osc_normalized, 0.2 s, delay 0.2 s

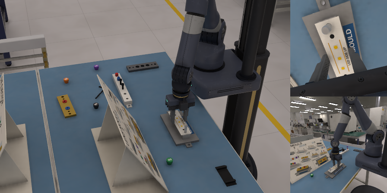R 297 264 845, 0 0 -100, -100 0 0, 43. Base. Camera 830 1494 1910, -24 -78 -58, -96 29 1

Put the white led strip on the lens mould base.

[-0.003, 0.002, -0.004, 0.000, 0.000, 0.000, 0.02, 0.000, 0.000, 0.000]
